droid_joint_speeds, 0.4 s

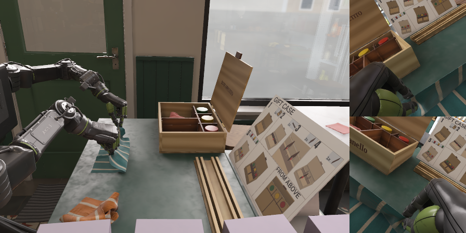R joints 81 39 -82 123 42 -70 82, 477 -33 892, 13 27 -95, 97 17 18, 0, tips 10 42 123, 17 50 125, 6 45 63, -10 43 56, -22 42 51. L joints 79 65 -79 125 54 -54 63, 480 174 893, 14 -27 -95, -97 17 -19, 0, tips 16 -39 125, 18 -52 126, 6 -45 63, -10 -43 56, -22 -41 51. Torso joints 309. Base. Camera 614 -832 1347, 9 92 -38, 100 -8 4

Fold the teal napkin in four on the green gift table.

[-0.13, 0.07, -0.06, 0.20, -0.22, 0.03, 0.06, 1.00, 0.000, 0.000, 0.000, 0.000, 0.000, 0.000, 0.000, 0.000, 0.000, 0.000, 0.000, 0.000, 0.000, 0.000, 0.000, -0.16, 0.15, -0.03, 0.18, -0.20, 0.17, 0.04, 1.00, 0.000, 0.000, 0.000, 0.000, 0.000, 0.000, 0.000, 0.000, 0.000, 0.000, 0.000, 0.000, 0.000, 0.000, 0.000, 0.000, 0.000, 0.000, 0.000]
